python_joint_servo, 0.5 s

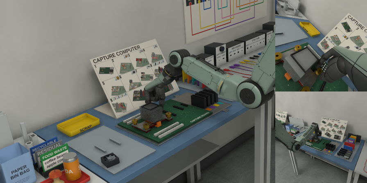R joints -3 22 87 8 -73 -13, 710 80 854, -1 1 -100, 96 27 -1, 0, tips 5 43 148, 35 68 150, 9 54 84, -14 49 75. Torso joints 658. Base. Camera -389 1007 1493, 74 -56 -36, -63 -76 -11
arm.servo_j([-0.050, 0.378, 1.527, 0.146, -1.281, -0.220])
arm.gripper.move(0.000)
arm.move_thumb(0.005, 0.043, 0.148)
arm.move_index(0.035, 0.068, 0.150)
arm.move_middle(0.009, 0.054, 0.084)
arm.move_ring(-0.014, 0.049, 0.075)
torso.move(0.658)
base.move(0.000, 0.000, 0.000)

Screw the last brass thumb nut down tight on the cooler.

arm.servo_j([-0.050, 0.378, 1.527, 0.146, -1.281, -0.221])
arm.move_thumb(0.019, 0.048, 0.147)
arm.move_index(0.027, 0.061, 0.147)
arm.move_middle(0.009, 0.054, 0.083)
arm.move_ring(-0.014, 0.050, 0.074)
